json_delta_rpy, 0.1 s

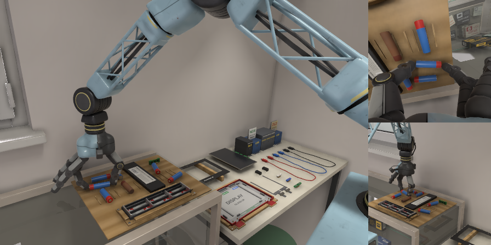R 796 221 26, 1 3 -100, 42 91 3, 65, tips 0 -47 176, 30 125 156, 0 41 178, -30 125 156. Camera 106 544 465, 65 -69 -31, -73 -69 1

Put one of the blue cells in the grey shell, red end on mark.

{"arm": {"grip": 0.31, "middle": {"middle_x": 0.0, "middle_y": -1.9, "middle_z": 0.1}}}
